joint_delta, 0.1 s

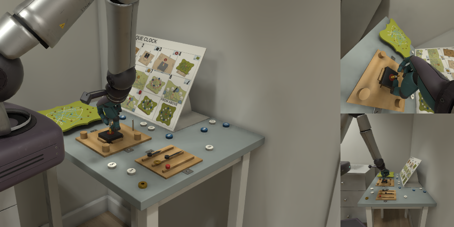R joints 25 49 30 118 -89 -14 6, 471 115 43, 19 -2 -98, 29 96 3, 15, tips 18 26 106, 18 67 108, 6 44 65, -10 42 58, -22 40 53. Torso joints 713. Base. Camera -263 -646 507, 75 55 -37, 59 -81 2

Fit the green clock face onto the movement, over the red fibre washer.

R392424447479327469779514t497491501i498511500m500499506r500498503l500500503 B500500500
